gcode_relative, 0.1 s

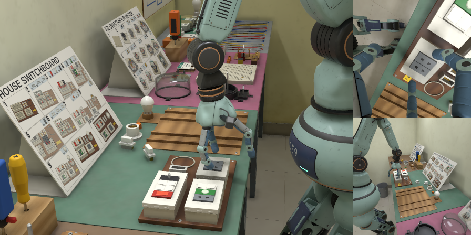R 299 51 80, -15 7 -99, 89 -42 -16, 95, tips 0 -69 147, 42 24 146, -42 24 146. Base. Camera 613 1020 611, -19 -90 -39, -98 22 -3

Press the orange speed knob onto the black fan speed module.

G91 G1 X0.0 Y0.0 Z0.0 A0.0 B0.0 C0.0 S95.1
